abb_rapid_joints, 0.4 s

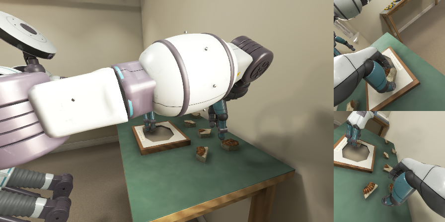R joints -38 110 83 73 124 -79 -60, 766 -559 109, 1 0 -100, 48 88 0, 72, tips 21 12 153, 30 104 155, 6 104 155. L joints 123 12 -80 96 99 -65 -20, 614 -263 46, 1 0 -100, 21 98 0, 49, tips 21 -23 153, 30 -93 155, 6 -93 154. Torso joints 268. Base. Camera 394 -943 333, 41 86 -30, 90 -43 -3
T_ROB_R: MoveAbsJ [-37.9,109.7,83.1,72.5,124.2,-79.3,-60.0], vmax, fine, tool0;
T_ROB_R: g_MoveTo 71.9;
T_ROB_R: Set_thumb [21.4,12.0,153.2];
T_ROB_R: Set_index [29.7,104.5,154.9];
T_ROB_R: Set_middle [5.9,104.1,154.5];
T_ROB_L: MoveAbsJ [123.3,12.0,-79.5,96.5,99.3,-64.6,-20.0], vmax, fine, tool0;
T_ROB_L: g_MoveTo 49.0;
T_ROB_L: Set_thumb [21.4,-23.5,153.3];
T_ROB_L: Set_index [29.7,-93.2,154.5];
T_ROB_L: Set_middle [6.1,-92.5,154.5];
Set_torso [267.9];
Set_base [0.0,0.0,0.0];

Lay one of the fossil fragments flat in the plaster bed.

T_ROB_R: MoveAbsJ [-38.7,113.6,81.7,76.4,123.7,-73.4,-54.6], vmax, fine, tool0;
T_ROB_R: Set_thumb [21.5,11.7,153.2];
T_ROB_R: Set_index [29.7,104.3,154.9];
T_ROB_R: Set_middle [5.8,103.9,154.5];
T_ROB_L: MoveAbsJ [123.1,12.0,-79.6,96.5,99.3,-64.7,-20.1], vmax, fine, tool0;
T_ROB_L: g_MoveTo 50.8;
T_ROB_L: Set_thumb [21.4,-22.5,153.3];
T_ROB_L: Set_index [29.7,-94.3,154.5];
T_ROB_L: Set_middle [6.0,-93.6,154.4];
